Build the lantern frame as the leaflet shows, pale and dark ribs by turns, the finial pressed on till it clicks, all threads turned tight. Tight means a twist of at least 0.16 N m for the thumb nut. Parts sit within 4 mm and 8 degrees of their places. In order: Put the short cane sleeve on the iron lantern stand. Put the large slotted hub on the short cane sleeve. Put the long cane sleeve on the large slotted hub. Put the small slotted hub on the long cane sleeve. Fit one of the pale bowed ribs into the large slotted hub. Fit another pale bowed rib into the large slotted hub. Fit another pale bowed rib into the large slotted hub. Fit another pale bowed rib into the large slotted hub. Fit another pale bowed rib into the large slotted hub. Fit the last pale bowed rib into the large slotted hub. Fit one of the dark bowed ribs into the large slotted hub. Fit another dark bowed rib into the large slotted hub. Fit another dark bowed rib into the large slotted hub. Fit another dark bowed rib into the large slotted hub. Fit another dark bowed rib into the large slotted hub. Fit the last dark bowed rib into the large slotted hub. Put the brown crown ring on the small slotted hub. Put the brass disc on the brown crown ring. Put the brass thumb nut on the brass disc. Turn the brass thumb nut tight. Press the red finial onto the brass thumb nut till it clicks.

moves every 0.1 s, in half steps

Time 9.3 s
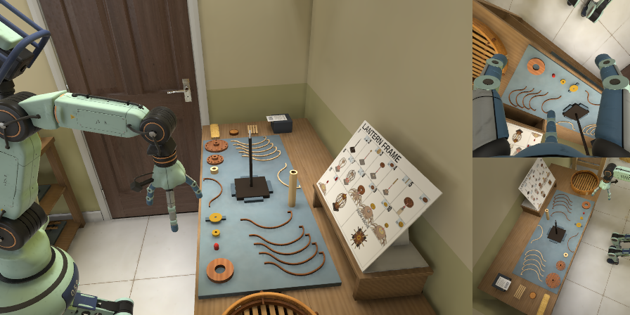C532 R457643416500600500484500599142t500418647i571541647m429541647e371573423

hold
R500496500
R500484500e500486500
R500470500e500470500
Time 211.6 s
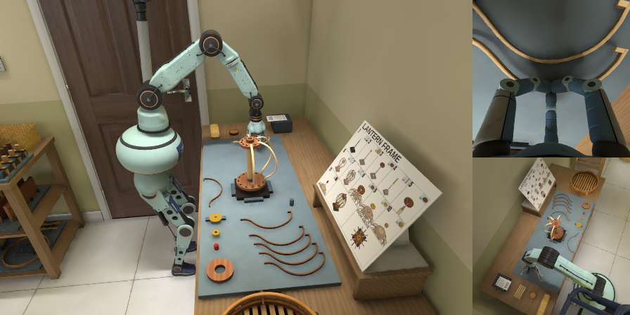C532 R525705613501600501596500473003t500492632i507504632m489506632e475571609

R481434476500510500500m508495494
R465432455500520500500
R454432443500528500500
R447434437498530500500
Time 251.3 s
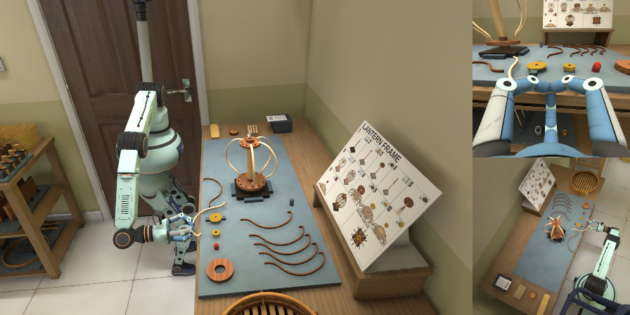C532 R457708463599500515514551415005t500490631i508502631m488506633e400644511

Ri493501497
R502498500
R502488502i493502497
R504474502
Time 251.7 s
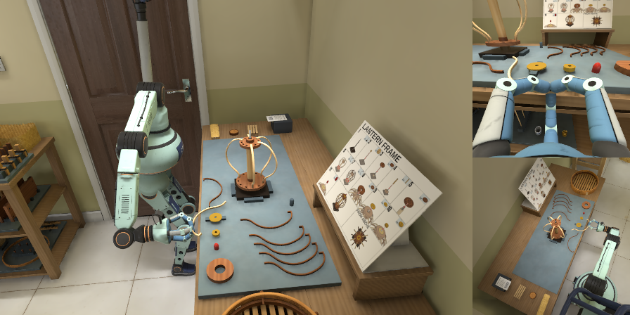C532 R458707463599500515513551415005t500490631i508502631m488506633e400642511

R512456501
R523440504496498502500t500503499m512493491
R528424519485496508500
R530414533473492513500
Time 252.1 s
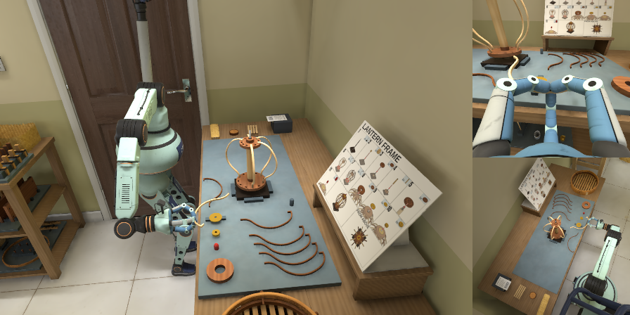C532 R462695464599503516513547413005t500490631i508503631m488506633e403626510

R529406543460488516500
R527406547450484517500i493503497m512492490
R527408547445480516500
R527412543443476514500
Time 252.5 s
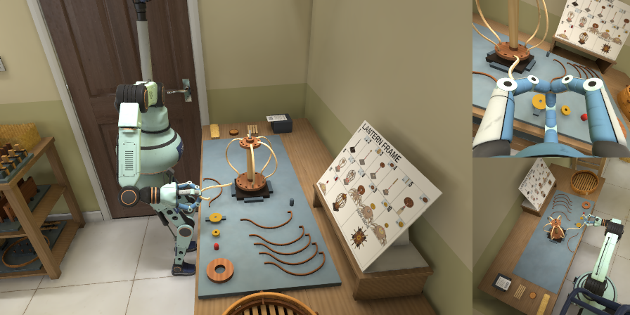C532 R467678473596518521517521404005t500490631i508503631m488506633e409595515

R527414541441474512500
R526420539443474512500t500504497i493497495m512495492
R528428539443472510500
R532438541445468510500
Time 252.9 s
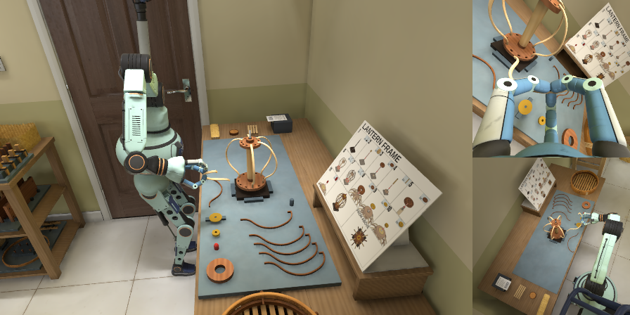C532 R473659483589539526536477410005t500490631i508502631m489507633e415572528

R537448544447466508500
R539458548449464507500t500503498i493500496m510493492
R544470552449462507500
R546478555450458505500
